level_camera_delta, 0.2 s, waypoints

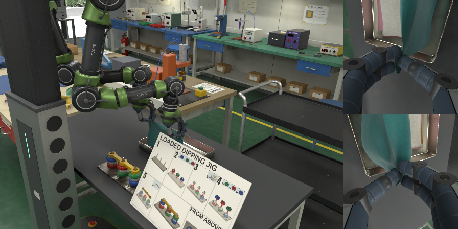R 44 639 1228, 34 89 31, 65 -46 60, 0, tips 0 -8 146, 12 5 147, -12 6 147. L -95 639 1377, 34 89 31, -65 46 -61, 0, tips 0 4 144, 12 -8 147, -12 -13 145. Base. Camera 814, 1 41 91, 100 -2 0

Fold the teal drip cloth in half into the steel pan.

R500504500500500500500t500512495i500492497m500491496 L500504500t500496498i500507497m500501499 B500500500
